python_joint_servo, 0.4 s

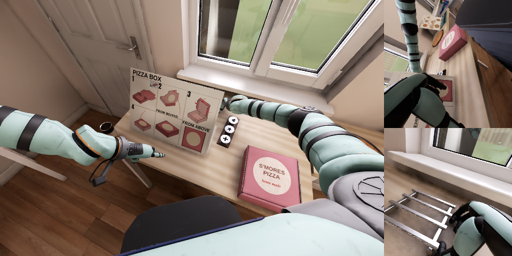R joints 53 44 -75 54 46 -24 102, 637 -294 861, 25 43 -87, 86 -51 0, 24, tips 13 14 91, 13 65 91, 5 37 63. L joints 103 59 -123 136 32 -22 52, 316 83 1018, 21 0 -98, -3 100 0, 61, tips 13 10 103, 13 -89 104, 5 -37 62. Torso joints 358. Base. Head -12 52. Camera 82 -16 1480, 58 -13 -81, -21 -98 1
right.servo_j([0.929, 0.764, -1.315, 0.946, 0.799, -0.412, 1.787])
right.gripper.move(0.024)
right.move_thumb(0.013, 0.014, 0.091)
right.move_index(0.013, 0.065, 0.091)
right.move_middle(0.005, 0.037, 0.063)
left.servo_j([1.801, 1.022, -2.146, 2.369, 0.551, -0.384, 0.915])
left.gripper.move(0.061)
left.move_thumb(0.013, 0.010, 0.103)
left.move_index(0.013, -0.089, 0.104)
left.move_middle(0.005, -0.037, 0.062)
torso.move(0.358)
base.move(0.000, 0.000, 0.000)
head.move(-0.209, 0.908)

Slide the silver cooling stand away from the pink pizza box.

right.servo_j([1.023, 0.657, -1.440, 0.747, 0.992, -0.336, 1.662])
right.move_thumb(0.014, 0.015, 0.091)
right.move_index(0.013, 0.064, 0.091)
left.servo_j([1.806, 1.024, -2.147, 2.372, 0.553, -0.383, 0.915])
left.move_thumb(0.013, 0.011, 0.103)
torso.move(0.357)
